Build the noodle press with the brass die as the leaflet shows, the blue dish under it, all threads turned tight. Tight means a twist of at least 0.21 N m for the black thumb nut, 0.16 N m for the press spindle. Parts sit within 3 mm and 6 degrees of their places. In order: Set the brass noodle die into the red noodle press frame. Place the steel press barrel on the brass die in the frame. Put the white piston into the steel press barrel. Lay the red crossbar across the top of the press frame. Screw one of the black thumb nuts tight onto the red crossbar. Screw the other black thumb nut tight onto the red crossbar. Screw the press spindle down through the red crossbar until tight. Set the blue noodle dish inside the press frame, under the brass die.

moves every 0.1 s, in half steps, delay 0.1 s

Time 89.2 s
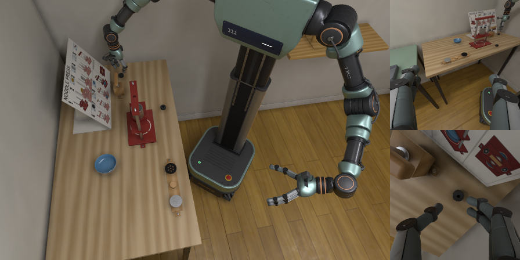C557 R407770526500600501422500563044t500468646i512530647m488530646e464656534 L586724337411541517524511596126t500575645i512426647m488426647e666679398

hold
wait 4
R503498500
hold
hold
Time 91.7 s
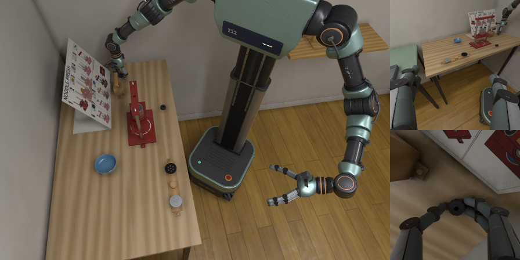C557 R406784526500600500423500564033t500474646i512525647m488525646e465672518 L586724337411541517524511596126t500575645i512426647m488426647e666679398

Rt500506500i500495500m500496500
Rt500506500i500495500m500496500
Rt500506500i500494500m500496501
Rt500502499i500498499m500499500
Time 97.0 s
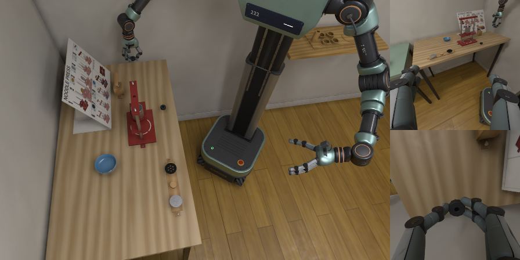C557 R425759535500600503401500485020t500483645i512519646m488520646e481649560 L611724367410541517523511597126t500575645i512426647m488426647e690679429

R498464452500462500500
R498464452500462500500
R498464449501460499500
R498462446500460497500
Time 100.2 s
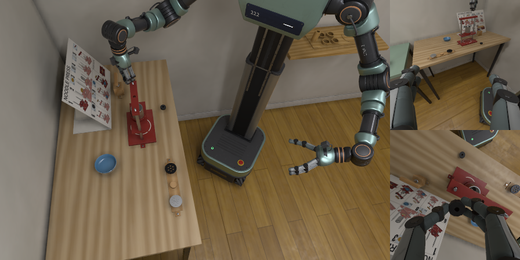C557 R437713451500600501570500429020t500483645i512519646m488520646e481674515 L612725367410541517523511597126t500575645i512426647m488426647e691678429

R503512500499484501500
R503506500499490499500
hold
R501500501
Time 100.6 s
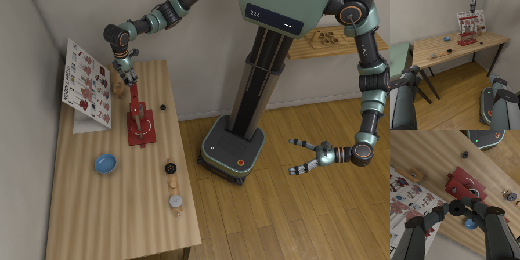C557 R438715451500600500577500437020t500483645i512519646m488520646e482675514 L612724367410541517523511597126t500575645i512426647m488426647e691678429

hold
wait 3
R501498504
hold
hold
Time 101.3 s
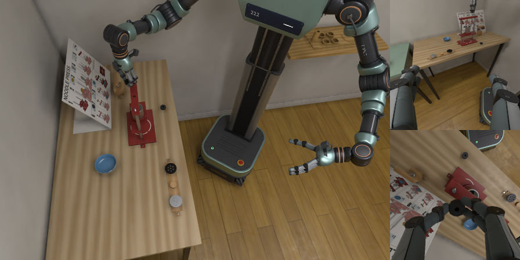C557 R438715451501600500577500437020t500483645i512519646m488520646e482675515 L612724367410541517523511597126t500575645i512426647m488426647e691678429

hold
Rt500518493m500482493
hold
hold
hold
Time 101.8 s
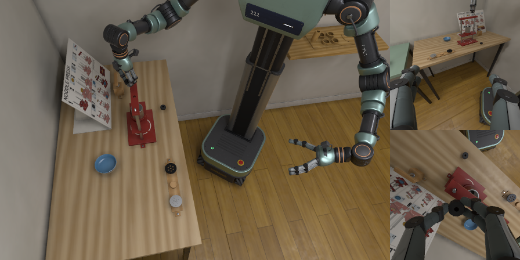C557 R438715451501600500577500436020t500482645i512518646m488520646e482675515 L612725367410541517523511597126t500575645i512426647m488426647e691678429

hold
R510500516
R519500529
R519500531
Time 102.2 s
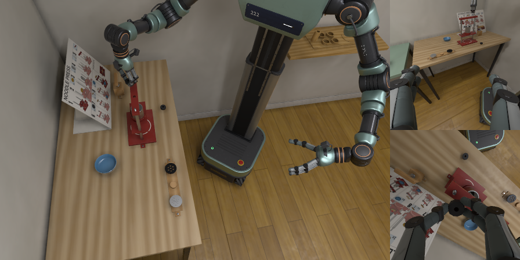C557 R439716453501600500577500436020t500482645i512518646m488519646e482675516 L611725367410541517523511597126t500575645i512426647m488426647e691678429

R515502524
R508506514
R504510504
R500512500
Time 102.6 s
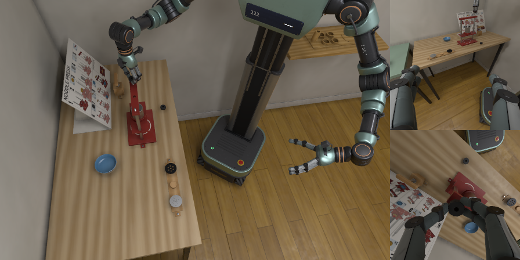C557 R442716457500600500577500437020t500482645i512518646m488519646e482674523 L612724367410541517523511597126t500575645i512426647m488426647e691678429

R500514500
R501512501t500520492m500484494
R503508503
R501504504
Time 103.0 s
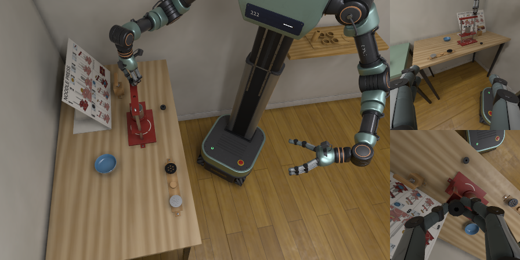C557 R441720456501600500577500436020t500482646i512518646m488520646e483675523 L611725367410541517523511597126t500575645i512426647m488426647e691678429

hold
hold
R501500501501516501500t500523489i500481492m500481492
R503500503500534500500t500524489m500480492
R503500503499558501500
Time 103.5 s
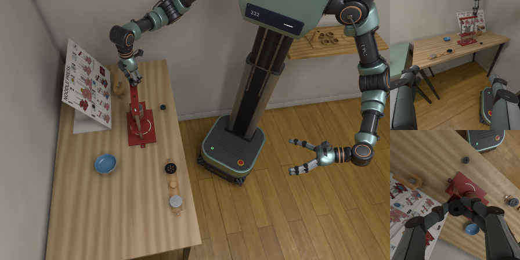C557 R441720456500600501575500434019t500482645i512518646m488520646e483675523 L612725367410541517523511597126t500575645i512426647m488426647e691678429

R503500503499578501500t500525488
R503500503500596500500
R503500503500608500500
R504500501500616500500
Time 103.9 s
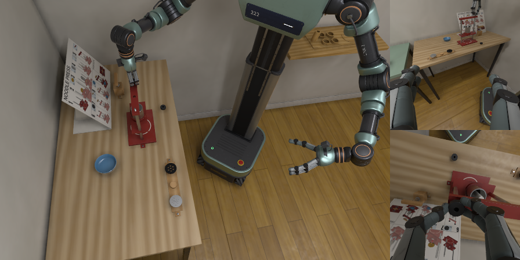C557 R442720456500600500522500402019t500482645i512518646m488519645e483675523 L612725367410541517523511597126t500575645i512426647m488426647e691678429

R504500501500612500500
R504500501500614500500
R503500500500616500500
R503500500500614500500
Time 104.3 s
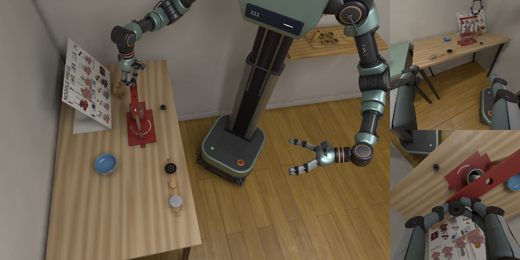C557 R442720456500600500444500417019t500482645i512518646m488520646e483676523 L611725367410541517523511597126t500575645i512426647m488426647e691678429

R503500500500614500500
R503500500500616500500
R503500500500614500500
R503500500500616500500
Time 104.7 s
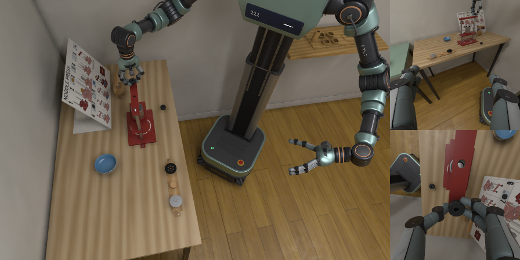C557 R442720456500600501404500473019t500482645i512518646m488520646e484676522 L611725367410541517523511597126t500575645i512426647m488426647e691678429

R500500500500614500500
R500500500499614501500
R500500500499614501500
R500500500500614500500
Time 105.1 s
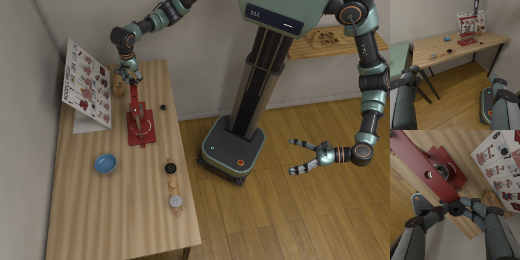C557 R442720455500600500415500553019t500482645i512518646m488520646e484676521 L612725367410541517523511597126t500575645i512426647m488426647e691678429

R500500500500616500500
R500500503500616500500
R500500503500612500500
R500500503500592500500
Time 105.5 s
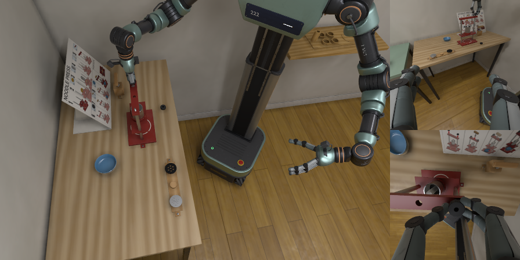C557 R441720455500600500491500600019t500482645i512518646m488519646e483676521 L611724367410541517523511597126t500575645i512426647m488426647e691678429

R501500501500566500500
R501500501499538501500
hold
R501500501500502500500
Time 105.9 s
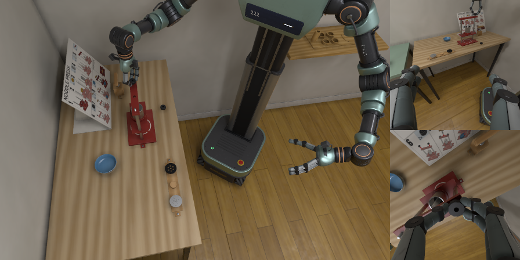C557 R441720455500600500531500595019t500482645i512518646m488519646e483676521 L611724367410541517523511597126t500575645i512426647m488426647e691678429

hold
hold
Rt500519492i500486495m500485494
R503500500499496499500t500506498i500495499m500495499
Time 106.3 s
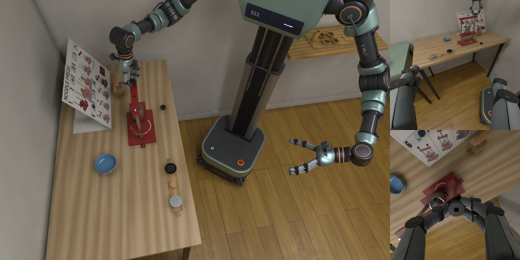C557 R441720455500600501532499595019t500482645i512518646m488520646e483676521 L612724367410541517523511597126t500575645i512426647m488426647e691678429

R503500500499488499500t500499500i500501500m500501500
R503500500500474500500t500498500i500502500m500502500
R503500500499442501500t500497500i500502500m500503500
R504500499499408501500t500497500i500503500m500503500
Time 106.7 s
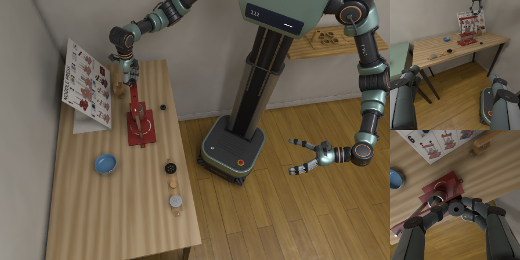C557 R441720455500600500512500599025t500479646i512521647m488522646e484676521 L612725367410541517523511597126t500575645i512426647m488426647e691678429

R504498501500390500500
R504498501500386500500m500500499
R503498503500386500500m500498500
R504498504500386500500t500498500
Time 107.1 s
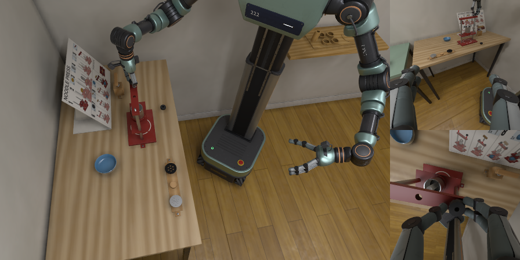C557 R442720455500600500446500584029t500477646i512523646m488523645e484676521 L611724367410541517523511597126t500575645i512426647m488426647e691678429

R504498504500388500500m500499501
R503498503500386500500
R503498503500386500500
R504498504500390500500
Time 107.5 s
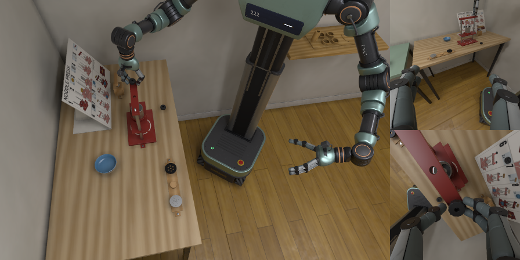C557 R442720455500600500400500510030t500475646i512523646m488523646e484676522 L612724367410541517523511597126t500575645i512426647m488426647e691678429

R503498506500390500500
R500498506499386499500
R500498506499388499500
R500498506500388500500
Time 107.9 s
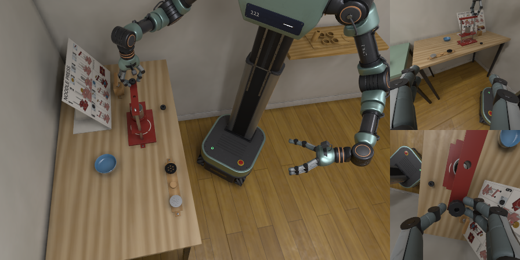C557 R442720456500600500417500444030t500475646i512523646m488523647e484676523 L612724367410541517523511597126t500575645i512426647m488426647e691678429

R500498506501386501500
R500498503500390500500
R500498503500388500500
R499496504500388500500
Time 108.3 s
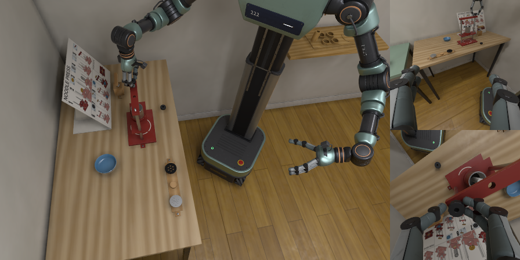C557 R442720456500600500483500402030t500475646i512523646m488523647e483675523 L611724367410541517523511597126t500575645i512426647m488426647e691678429

R499496504500390500500
R497498503500388500500m500501500
R499498501500386500500
R499498501500388500500
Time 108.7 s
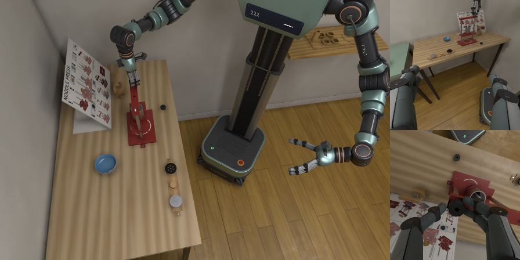C557 R441720457500600500566500425031t500475646i512523646m488523647e483675523 L611724367410541517523511597126t500575645i512426647m488426647e691678429

R499498501500390500500i500501500
R499498499500390500500
R499498499500386500500
R500498500500386500500
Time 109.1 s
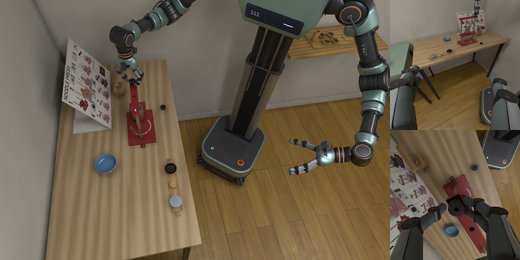C557 R441720456500600500599500484031t500475646i512524647m488524647e483675523 L612724367410541517523511597126t500575645i512426647m488426647e691678429

R501498499500386500500
R501498499499392501500
R501498499499408501500
R503498500500424500500
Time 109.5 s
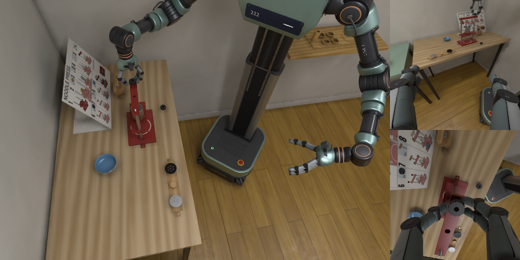C557 R441720456500600500577500564031t500475646i512524647m488524647e483675522 L611724367410541517523511597126t500575645i512426647m488426647e691678429

R503498500500456500500
hold
hold
hold
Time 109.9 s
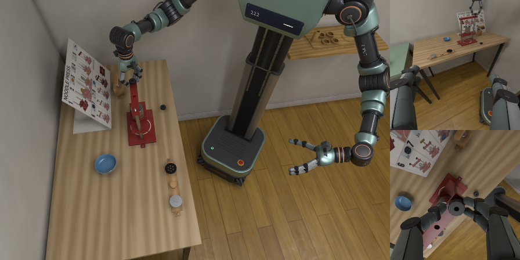C557 R441720455500600500563500578031t500475646i512524647m488524647e483676521 L612725367410541517523511597126t500575645i512426647m488426647e691678429

Rt500506500i500495500m500495500
R500498503500502500500
R500498503500508500500t500506500i500495500m500495500
R500498503500518500500t500501500i500499500m500499500
R500498503500552500500t500510496i500493497m500492497
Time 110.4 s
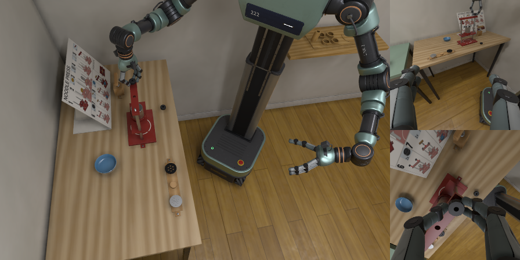C557 R441720455500600500567500574024t500480646i512520647m488521647e483676521 L612724367410541517523511597126t500575645i512426647m488426647e691678429

R500500503500588500500t500520491i500486494m500484494
R501500504500608500500t500520491i500485495m500483494
R501498504500616500500t500517493i500487496m500485495
R503496506500614500500
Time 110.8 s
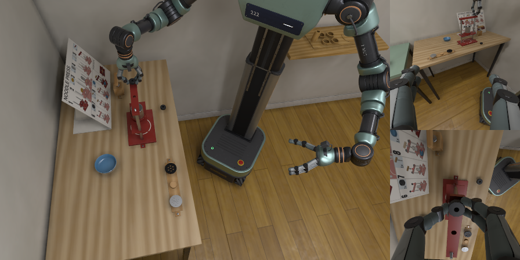C557 R441720456500600500599500513020t500482645i512519646m488520646e483675522 L611724367410541517523511597126t500575645i512426647m488426647e691678429

R503498506499614501500
R504498504499612501500
R504498504500614500500
R504498504500614500500
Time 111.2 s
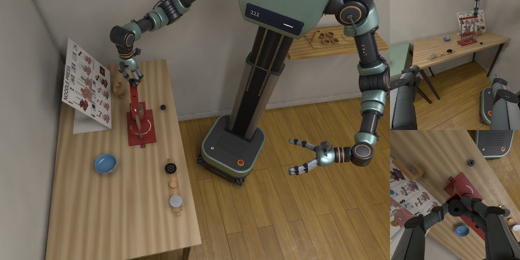C557 R441720456500600500578500437020t500482645i512518646m488520646e483675523 L611724367410541517523511597126t500575645i512426647m488426647e691678429

R504498504500614500500
R506498503500612500500
R504498501500612500500
R504498501500614500500
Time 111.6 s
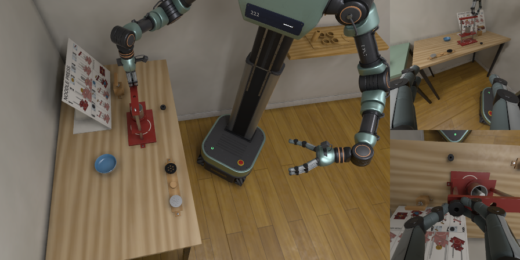C557 R442720456500600500508500400020t500482645i512518646m488520646e483675524 L611725367410541517523511597126t500575645i512426647m488426647e691678429

R504498501500614500500
R504498501500616500500
R503498500500614500500t500518492i500487495m500484494
R503498500500612500500t500520491i500485495m500482494
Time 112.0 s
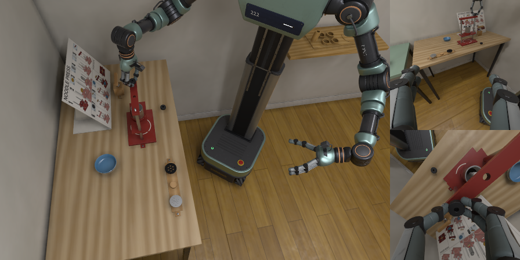C557 R442720456500600500433500426020t500482645i512518646m488520646e483676523 L611725367410541517523511597126t500575645i512426647m488426647e691678429

R503498500500612500500t500519491i500486495m500484494
R503498500500614500500t500517493i500488496m500486495
R501498499500614500500t500518492i500487495m500485494
R501498499500616500500
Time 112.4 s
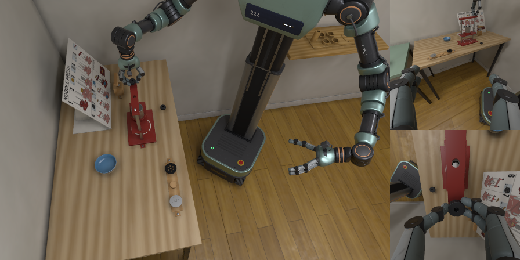C557 R442720455500600500400500497020t500482645i512519646m488520646e484676522 L611725367410541517523511597126t500575645i512426647m488426647e691678429

R501496499500614500500t500517493i500488496m500485495
R500496500500612500500t500516493
R500498500499614501500t500519492i500485495m500483494
R500498500499614501500t500518492i500486495m500484494
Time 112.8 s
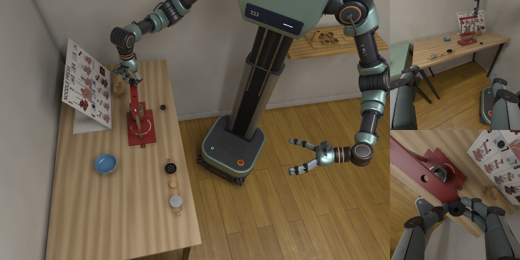C557 R442720455500600500428500570020t500482645i512519646m488520646e484676521 L611724367411541517523511597126t500575645i512426647m488426647e691678429

R499496501500614500500t500516493i500488496m500485495
R499498501500612500500t500518492i500487495
R499498501500612500500t500516493i500488496
R500496503499594501500
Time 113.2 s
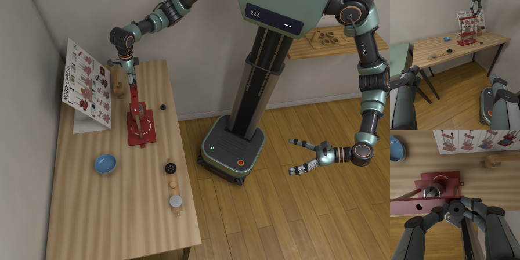C557 R441721455500600501500499600020t500482645i512519646m488520646e484676521 L611724367410541517523511597126t500575645i512426647m488426647e691678429

R500496503500570500500
R501498501500538500500
hold
hold
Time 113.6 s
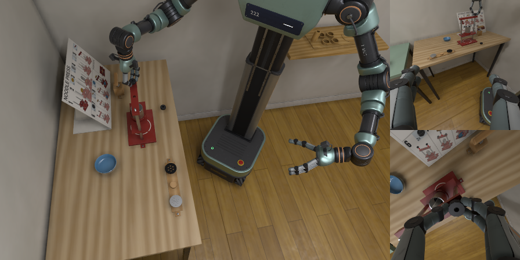C557 R441721455500600500533500594020t500482645i512519646m488520646e484676521 L611724367410541517523511597126t500575645i512426647m488426647e691678429

hold
Rt500508497i500494498m500492498
R501496501500498500500t500499500i500499500m500499500
R501496501500488500500t500499500i500501500m500501500
R503498500499474501500t500498500i500503500m500503500
R503498500499442501500t500498500i500503500m500503500
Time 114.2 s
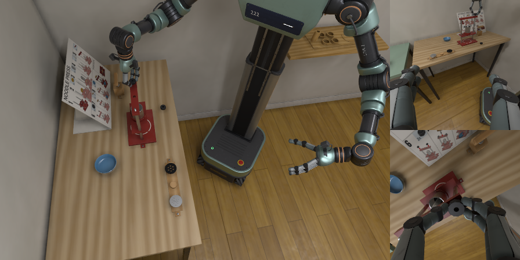C557 R441720455500600501529499596023t500480645i512520646m488521647e483676521 L611724367410541517523511597126t500575645i512426647m488426647e691678429

R504498501500410500500t500498500
R504498501500392500500
R504498501500390500500t500498500
R503498503500388500500t500498500
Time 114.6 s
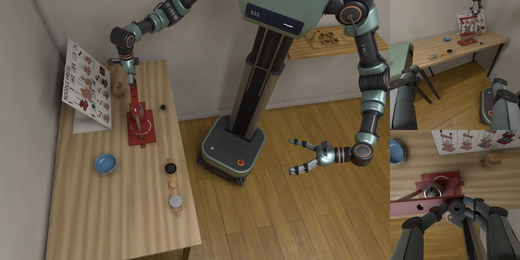C557 R442720455500600500465500594028t500478645i512523646m488524647e484676521 L612725367410541517523511597126t500575645i512426647m488426647e691678429

R504498504500388500500t500498500
R504498504500388500500
R504498504500386500500t500499500
R503498506500388500500i500501500
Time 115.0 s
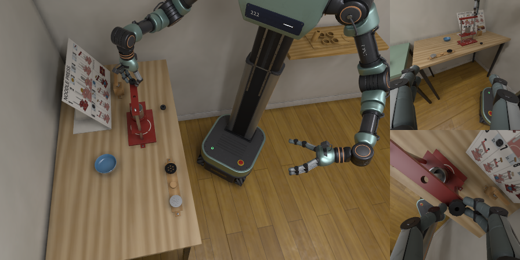C557 R442720455500600500409500541030t500476645i512523646m488524647e484676522 L612724367410541517523511597126t500575645i512426647m488426647e691678429

R503498506500386500500
R501498504500388500500
R501498504500388500500
R500498506500386500500
